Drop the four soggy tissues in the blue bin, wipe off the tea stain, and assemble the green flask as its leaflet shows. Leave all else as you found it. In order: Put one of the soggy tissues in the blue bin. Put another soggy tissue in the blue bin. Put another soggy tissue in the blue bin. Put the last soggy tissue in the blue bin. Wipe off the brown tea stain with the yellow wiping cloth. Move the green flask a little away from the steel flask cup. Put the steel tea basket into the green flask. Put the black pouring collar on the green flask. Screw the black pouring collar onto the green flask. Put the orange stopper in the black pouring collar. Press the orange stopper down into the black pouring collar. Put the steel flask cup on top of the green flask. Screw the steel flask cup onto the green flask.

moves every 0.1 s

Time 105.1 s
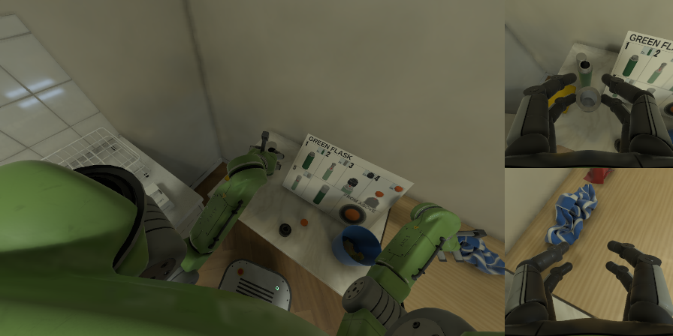C555 R670662281569571487482500402056t518464647i518536646m482536646r482464646e567622240 L514619348527563573594499466036t518526647i518474646m482473647r482527646e453621256

B498516504
B499510502
hold
Lm500512497r500488497
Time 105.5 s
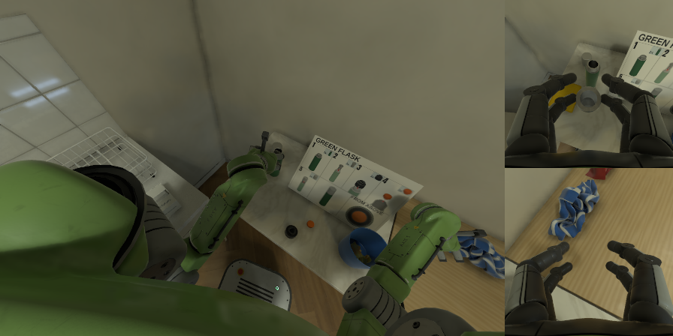C555 R670662281569571487482500402056t518464647i518536646m482536646r482464646e567622240 L514619348527563573594499466036t518526647i518474646m482473647r482527646e452621256

hold
hold
hold
hold
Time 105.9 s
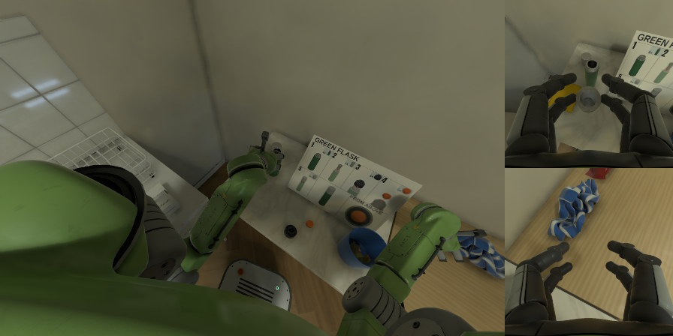C555 R669663281569571487482500402056t518464647i518536646m482536646r482464646e566622241 L514619348527563573594500466036t518526647i518474646m482473647r482526646e451621256

L502503506e506504505
L507506514
L512511524
L515512530
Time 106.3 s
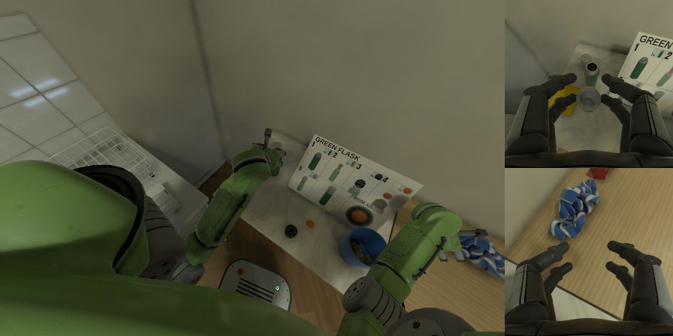C555 R670661281569571487482500402056t518464647i518536646m482536646r482464646e567622241 L517621354527563573594500466036t518526647i518474646m482473647r482526646e456622260

L516514531
L515513529
L511511522m500513497
L507507515r500487497
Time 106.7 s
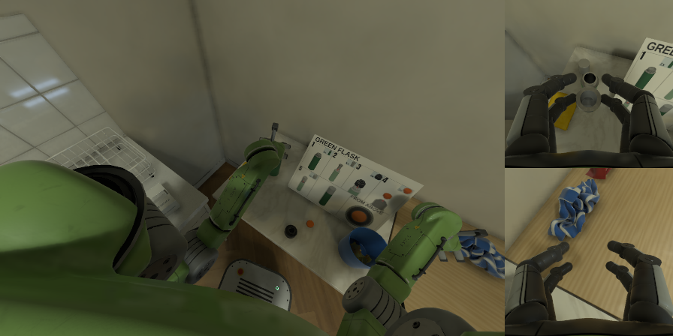C555 R670662281569571487482500402056t518464647i518536646m482536646r482464646e566622240 L523626365526563573594500466036t518526647i518474646m482474647r482526646e462623268

L503503506
L500500501
hold
hold
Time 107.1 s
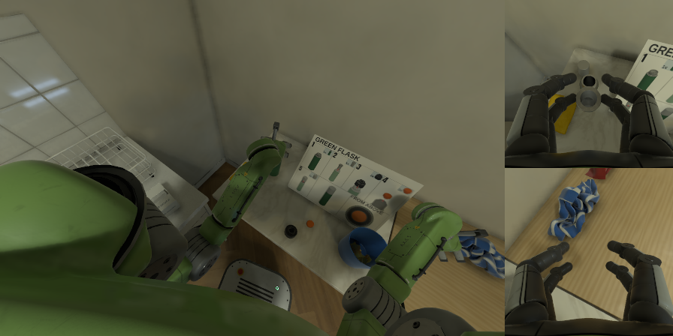C555 R670662281569571487482500402056t518464647i518536646m482536646r482464646e566622240 L524627367527563573594500466036t518526647i518474646m482474647r482527647e463623269

hold
hold
hold
L498499499
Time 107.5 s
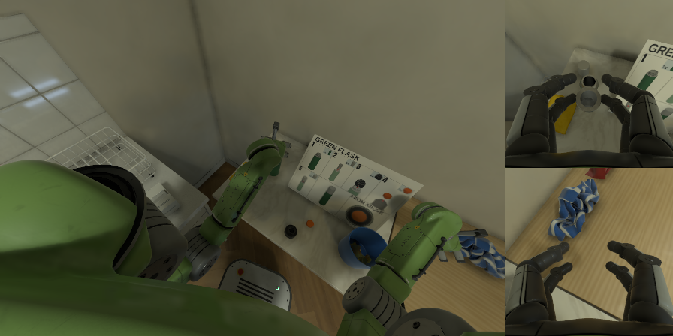C555 R670662281569571487482500402056t518464647i518536646m482536646r482464646e566622240 L524627367527563573594500466036t518526647i518474646m482474647r482527647e463623269

hold
hold
hold
L503500509
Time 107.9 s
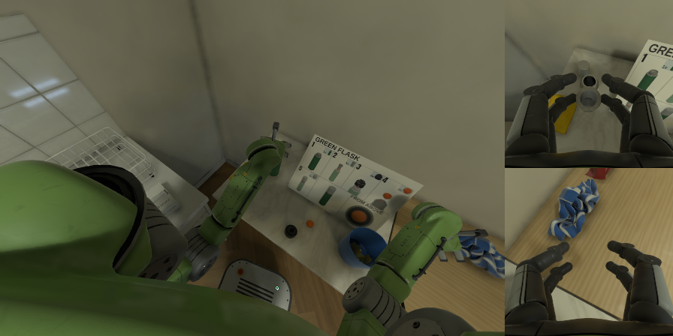C555 R670662281569571487482500402056t518464647i518536646m482536646r482464646e566622240 L524627367527563573594500466036t518526647i518474646m482474647r482527647e463623269

L507501519r500486497
L511501528
L512502530
L511502527m500514497
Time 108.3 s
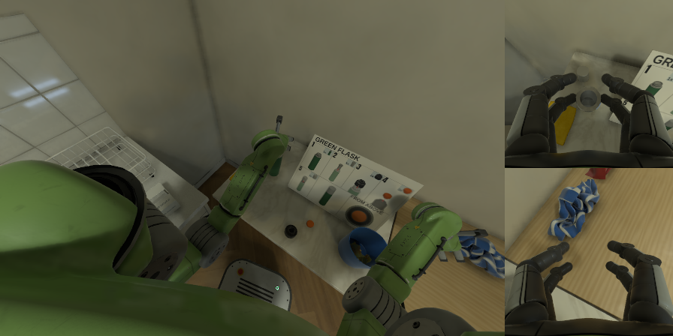C555 R670662281569571487482500402056t518464647i518536646m482536646r482464646e566622240 L528628378526563573594500466036t518526647i518474646m482473647r482526647e469622277

L508503522
L503508513
L500513504
L499518499r500486496
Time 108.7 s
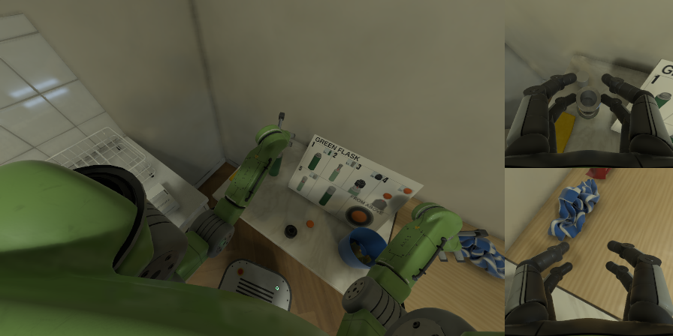C555 R669662280569571487482500402056t518464647i518536646m482536646r482464646e566622240 L530631384526563573594500466036t518526647i518474646m482474647r482526647e471622281

L499521499
L499523499m500514496
L499524499
L500521500
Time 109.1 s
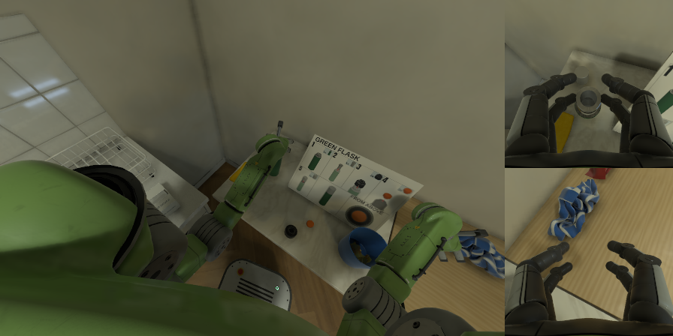C555 R670662281569571487482500402056t518464647i518536646m482536646r482464646e566622240 L531641384526563573594500466036t518526647i518474646m482474647r482526647e470625279

L499518500t500503500i500497500m500512496r500489496
L499511499t500508500i500492500m500505497r500495497
L499506499t500508500i500492500m500503497r500497497
L499501499m500501498r500498498
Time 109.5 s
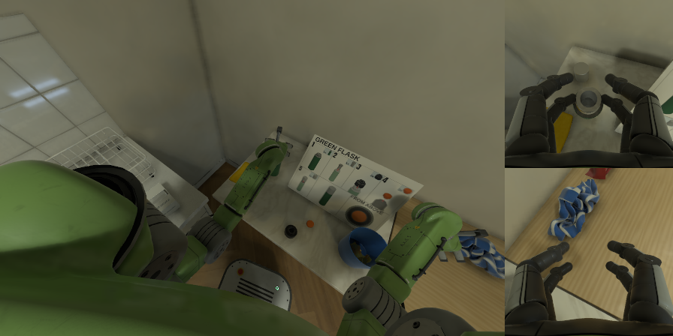C555 R670662281569571487482500402056t518464647i518536646m482536646r482464646e566622240 L531647384527563573594500466049t518533647i518468646m482473646r482527646e470626278

Lm500500499r500499499
Lm500499500r500500499
Lm500499500r500502500
Lm500498501r500503501
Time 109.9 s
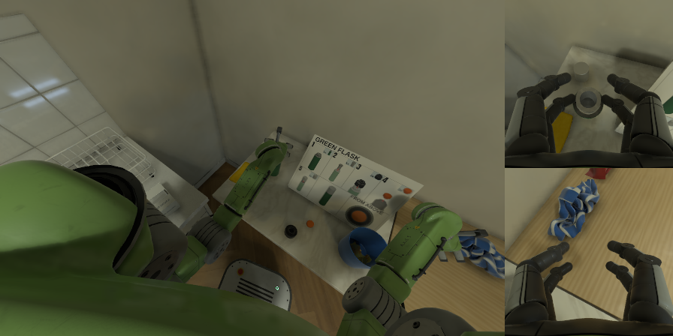C555 R670662281569571487482500402056t518464647i518536646m482536646r482464646e566622240 L531647384527563573594500466053t518534647i518466646m482471645r482528645e469626278

Lt500502500i500498500m500495501r500506501
Lt500507500i500492500m500488501r500512501
Lt500507500m500489501r500511501
hold
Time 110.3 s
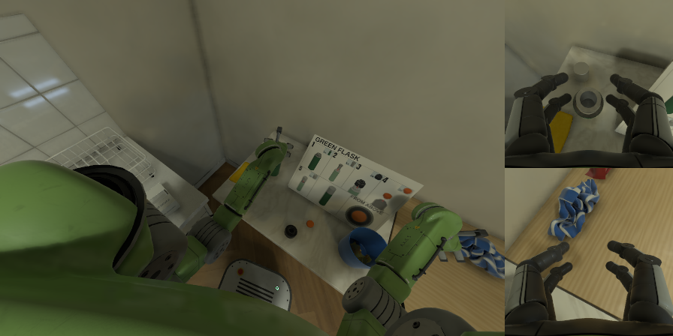C555 R670662281569571487482500402056t518464647i518536646m482536646r482464646e566622240 L531647384527563573594500466064t518540647i518460646m482462646r482539646e469626278

Lm500496500
hold
Lm500499500
hold
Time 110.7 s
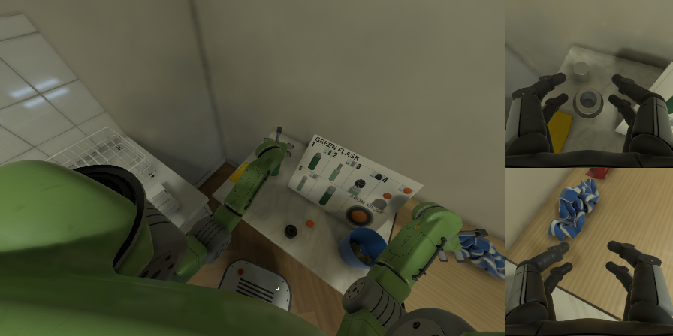C555 R670662281569571487482500402056t518464647i518536646m482536646r482464646e566622240 L531647384527563573594500466067t518542647i518458646m482458647r482541647e469626278

hold
L499488499
L499478497t500497500i500503500m500503500r500497500
L501478488498502502500t500496500i500505500m500505500r500495500
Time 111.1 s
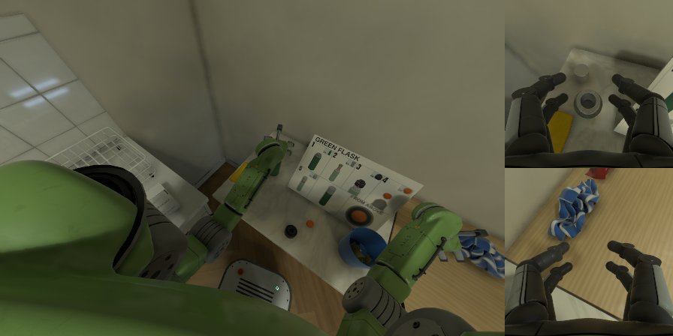C555 R670662281569571487482500402056t518464647i518536646m482536646r482464646e566622240 L531642384527563573594500466067t518541647i518459646m482458647r482541647e470625278

L503488476494505505500t500485498i500522497m500522497r500478497
L504503462491508508500t500498500i500503500m500503500r500498500
L505516453488510509500
L506524449487511510500
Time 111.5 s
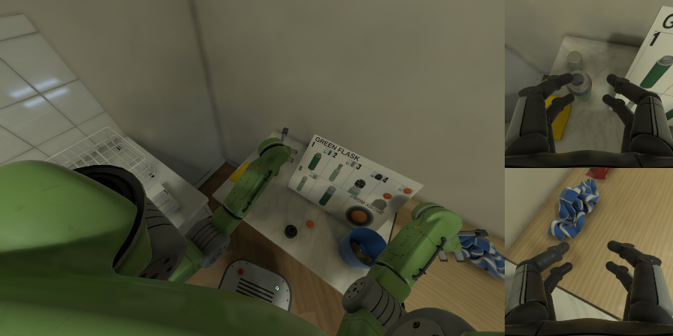C555 R669662281569571487482500402056t518464647i518536646m482536646r482464646e566622240 L532643370527573563590504456052t518535646i518467646m482467646r482533646e468623275

L507525449487511510500
L507526449487511510500
L507526448486511510500
L507526448486511510500
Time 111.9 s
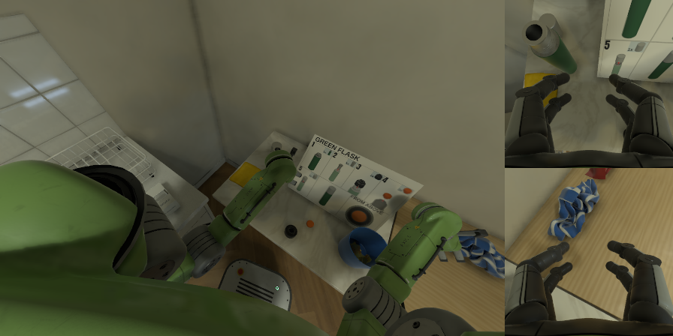C555 R670662281569571487482500402056t518464647i518536646m482536646r482464646e566622240 L536654348524586545581508442057t518537647i518464646m482464647r482537647e466622270

L507526448486511510500
L507526448486511510500
L507526448486511510500
L507527448486511511500
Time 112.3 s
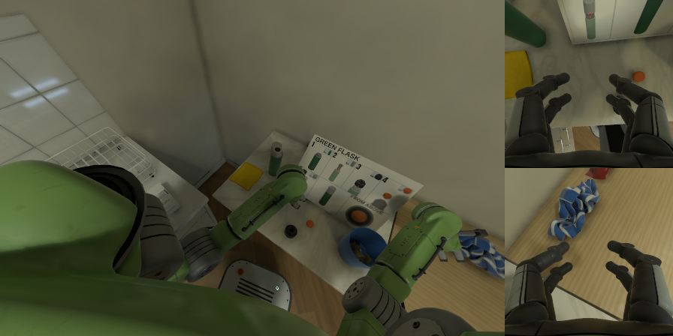C555 R670662281569571487482500402056t518464647i518536646m482536646r482464646e566622240 L539664327516595525570507429057t518537647i518464646m482464647r482537647e466620268

L507526448487511511500
L507525450487510510500
L506524453487509509500
L505518463490508506500
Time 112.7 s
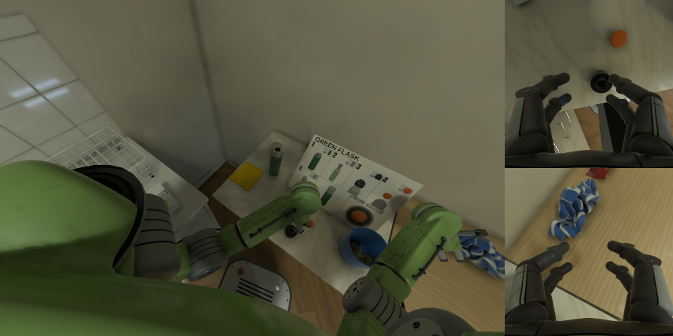C555 R670662281569571487482500402056t518464647i518536646m482536646r482464646e566622240 L541675306504600507559503419057t518537647i518464646m482464647r482537647e470618268

L503513474493506504500
L501506487496503502500
L499502495
hold
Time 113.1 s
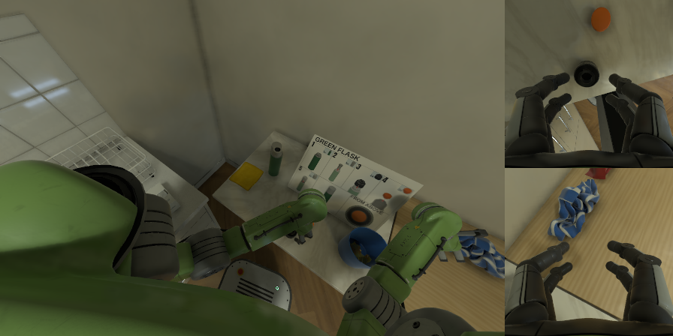C555 R669662281569571487482500402056t518464647i518536646m482536646r482464646e566622240 L542678299500600501554500416057t518537647i518464646m482464647r482537647e471618268

Le502509501
hold
hold
L499506502
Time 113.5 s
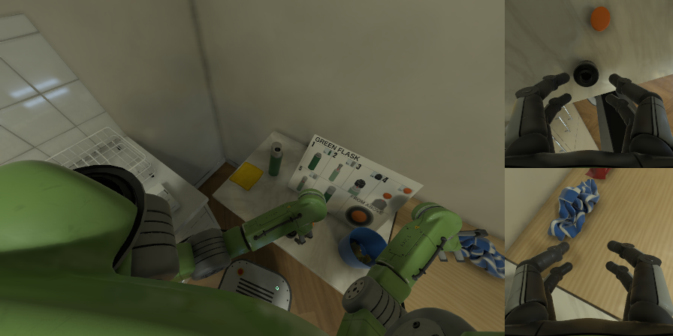C555 R670662281569571487482500402056t518464647i518536646m482536646r482464646e566622240 L542678299500600500554500416057t518537647i518464646m482464647r482537647e471619268

L499513504
L499517504
L499518502500500500500
L499518501
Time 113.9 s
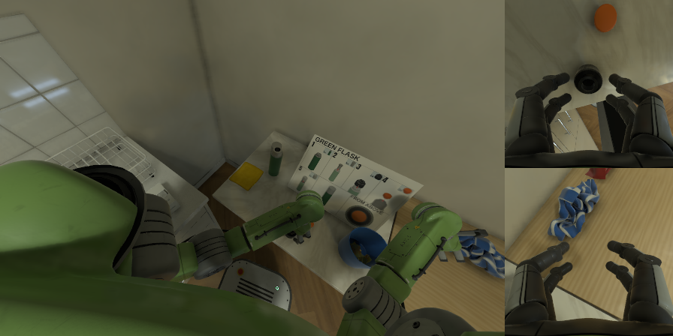C555 R670662281569571487482500402056t518464647i518536646m482536646r482464646e566622240 L543685301500600500554500416057t518537647i518464646m482464647r482537647e472622269

L498517500t500497500i500503500m500503500r500497500
L498516499t500492500i500508500m500508500r500492500
L499513499t500498500i500501500m500502500r500498500
L499508499t500490498i500514497m500514497r500486497
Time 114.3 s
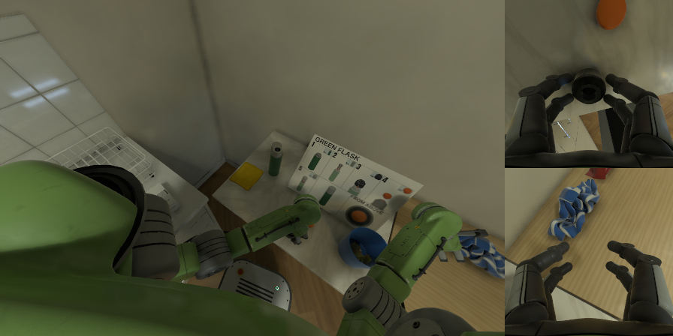C555 R670662281569571487482500402056t518464647i518536646m482536646r482464646e566622240 L542692301500600500554500416048t518532647i518468646m482468647r482532647e472624269

Lt500497500i500502500m500502500r500498500
Lt500496501i500504501m500504501r500496501
Lt500494499i500509499m500509499r500490499
R498497500t500498500i500503500m500503500r500497500 Lt500480493i500528490m500528490r500471490
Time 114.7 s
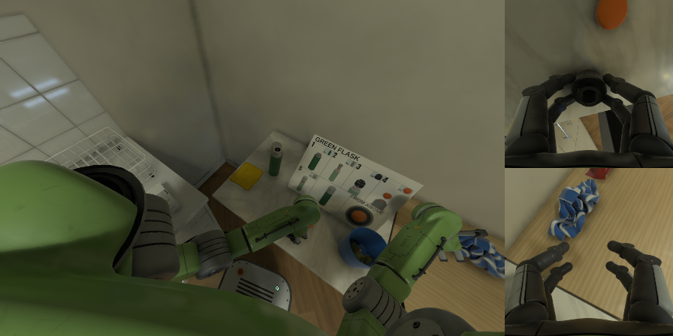C555 R670662281569571487482500402056t518464647i518536646m482536646r482464646e566622240 L542692301500600500554500416038t518527647i518473646m482473647r482527647e472624269

R495488503500502500500t500492500i500508500m500509500r500491500 Lt500470487i500541480m500541479r500459479
R490477507500504500500t500487500i500514500m500514500r500486500 Lt500477490i500533485m500534484r500466484
R486463512500506499500t500489500 Lt500481493i500528489m500528489r500472489
R482454515500508499500 Lt499485495i500524491m500524491r500477491
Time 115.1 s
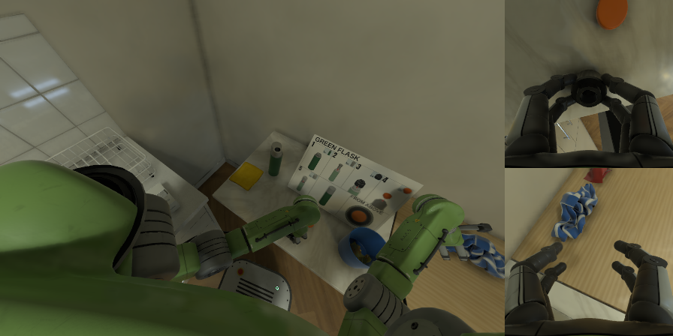C555 R666654283569571484477500403079t518452647i518547647m482548647r482452647e566619242 L542692301500600500554500416034t519525645i518475646m482476646r482524646e472624269

R480448517499510500500 Lt499486495i500522492m500522492r500479492
R479447517499510500500 L499498500t499487496i500520493m500520493r500480493
R477448518500509500500 L499488501t499487496
R473452519500507499500 L498477503t499486496m500521493r500479493e499499501
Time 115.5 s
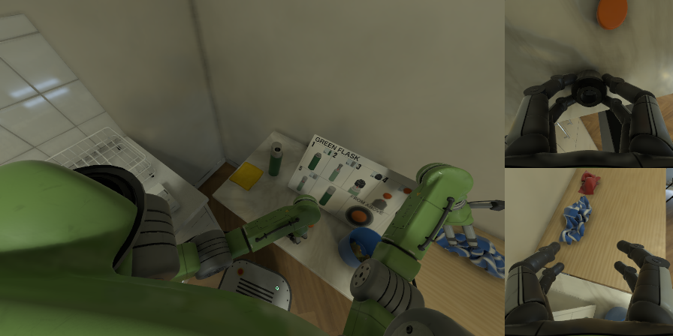C555 R658632290567570475465500406084t518450647i518550646m482550646r482450646e568610249 L542691301500600500554500416034t519526646i518475646m482475646r482525646e472623269

R463467521501500497500 L494468510
R454484522501493496500 L490464520
R448501521502487495500 L485464531
R447513519502484494500 L482467539
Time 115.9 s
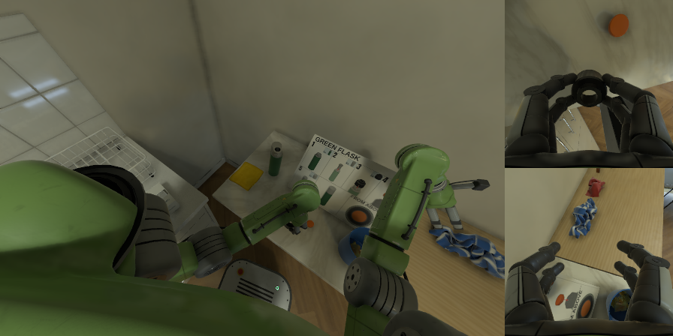C555 R641624300572567482472504404084t518450647i518550646m482550646r482450646e561608248 L539677309501600500554500416035t519526646i518475646m482475646r482525646e472620270

R447520519502482494500 L481468545m500520493r500480493
R448521519502482494500 L481468545
R448521519502482494500 L481468545
R449521519503481494500 L481469545
